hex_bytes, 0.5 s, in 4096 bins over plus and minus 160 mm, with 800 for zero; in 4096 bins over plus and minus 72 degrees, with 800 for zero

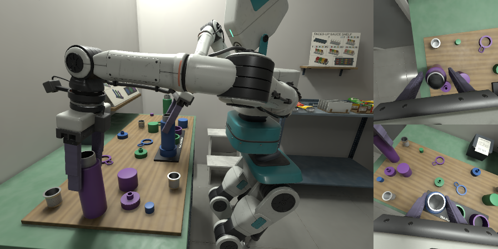R -81 253 680, -46 88 -9, -20 0 98, 57. L -239 264 379, -17 98 1, 5 0 100, 83. Base. Camera 394, 1 33 94, 100 -2 0

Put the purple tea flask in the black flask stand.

8008008008008008006D3800800800800800800A0E800800800
